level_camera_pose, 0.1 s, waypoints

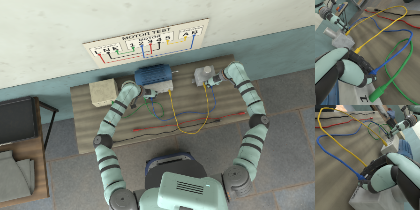R 263 1418 409, -1 100 3, -97 0 -23, 6, tips 14 29 104, 19 48 105, 3 48 106. L -73 1419 340, 0 100 -2, -98 0 -18, 6, tips 14 -31 104, 17 -50 106, 4 -50 105. Base. Camera 1485, -3 98 21, 100 3 0
R566855352499600503403500477006t500500500i500500500m500500500 L482855335500600498402500482006t500500500i500500500m500500500 B500500500

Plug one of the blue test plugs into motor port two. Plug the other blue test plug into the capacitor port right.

R565854353500600502403500477000t500516494i498490496m501491496 L481855336500600499402499482000t500483493i500512495m500506498
